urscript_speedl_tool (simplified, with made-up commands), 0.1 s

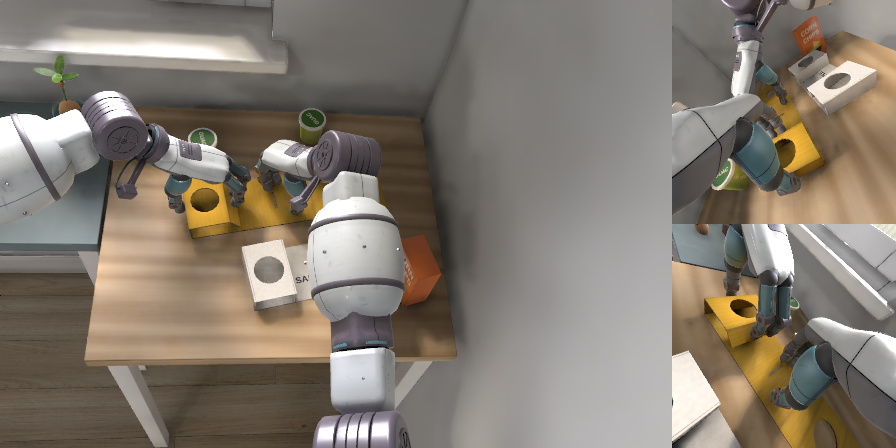R 25 1028 668, 0 100 0, -67 0 74, 52, tips 21 22 153, 30 94 154, 6 94 154. L -111 1014 635, 6 100 1, -97 6 -25, 80, tips 21 -6 153, 30 -106 154, 6 -107 154. Base. Camera 1051, 11 86 51, 99 -12 0

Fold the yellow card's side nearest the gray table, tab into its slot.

right: speedl(in_tool([0.000, 0.000, 0.000, 0.00, 0.00, 0.00]), a=5)
right: rq_move(135)
right: set_thumb([0.000, 0.000, 0.000])
right: set_index([0.000, 0.000, 0.000])
right: set_middle([0.000, 0.000, 0.000])
left: speedl(in_tool([0.000, 0.000, 0.000, 0.00, 0.00, 0.00]), a=5)
left: rq_move(116)
left: set_thumb([0.000, 0.000, 0.000])
left: set_index([0.000, 0.000, 0.000])
left: set_middle([0.000, 0.000, 0.000])
set_base([0.000, 0.000, 0.00])
